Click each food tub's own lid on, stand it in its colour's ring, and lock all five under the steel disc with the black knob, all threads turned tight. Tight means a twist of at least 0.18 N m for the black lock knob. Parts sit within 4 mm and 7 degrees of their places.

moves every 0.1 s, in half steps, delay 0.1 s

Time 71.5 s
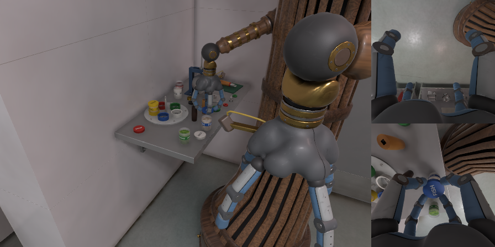C532 R528655533499600500503500400053t500465678i537500678m500538678r464500678e619535551 L544594329500600500467500595195t500610679i610500679m500390679r390500679e642530364

R497510494
hold
hold
R507514507486500511500
R513526510478500520500
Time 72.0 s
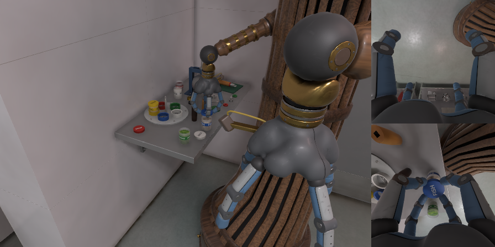C532 R527657531499600498504499400053t500465678i537500678m500538678r464500678e617537549 L544594330500600500467500595195t500610679i610500679m500390679r390500679e642530364

R511524511483500517500m499485494r514499495
R506516508490500510500
R503512506
R499506501
R496502496499500501500
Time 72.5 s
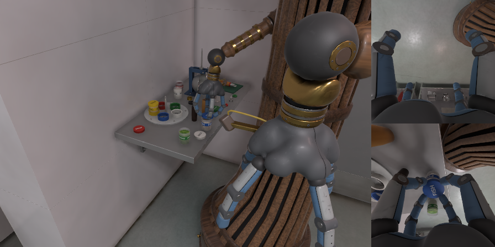C532 R529663533489599487505488401053t500465679i537500678m500538678r464500679e621534554 L544594330500600500467500595195t500610679i610500679m500390679r390500679e642530364

R494502494
R494502497501500499500
R496504499504500496500
R497506497507500493500
R497508497510500490500
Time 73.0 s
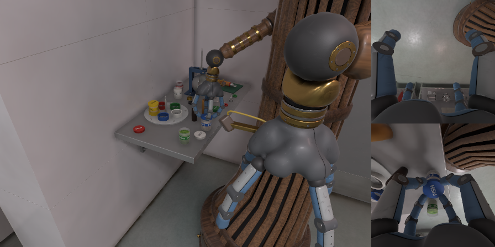C532 R528663531490599489505490401053t500465679i537500678m500538678r464499679e620535553 L544594330500600500467500595195t500610679i610500679m500390679r390500679e642530364

R497508497514500489500
R496506499515500487500
R496502499510500490500
hold
hold
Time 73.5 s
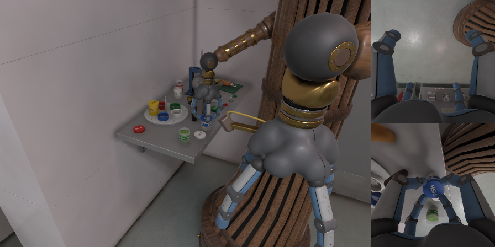C532 R527665531500600500504500400053t500465679i537500678m500538678r464499679e614539549 L544594329500600500467500595195t500610679i610500679m500390679r390500679e642530364

Rr514501494
R500502503t500511495i485500494m500483493r517501493
R500508503t500514494i481500492m500479491r521501491
R501514501m500478490r521500490
R501518501t500514494i480500492
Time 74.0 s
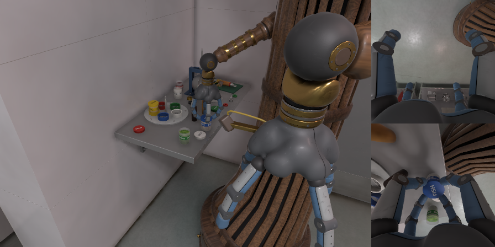C532 R527665531500600500504500400053t500465678i537500678m500538678r464500678e613540549 L544594330500600500467500595195t500610679i610500679m500390679r390500679e642530364

R501524501
R503528503e491506489
R503528503
Ri479500491m499480492
R503524503
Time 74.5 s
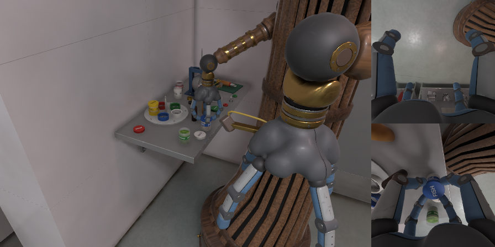C532 R527667530499600500504500400052t500465678i537500678m501537677r465500677e613540548 L544594329500600501467499595195t500610679i610500679m500390679r390500679e642530365

R504512504
R504498504
R503490503
R503480503
R501466501
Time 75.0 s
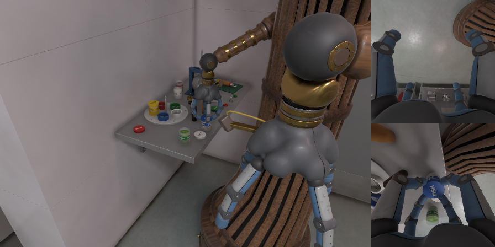C532 R527665531500600500504500400053t500465678i537500678m500537677r464500677e614539548 L544594330500600500467500595195t500610679i610500679m500390679r390500679e642530364

R501458501
R501460501
R500466503
R499478501
R500488503
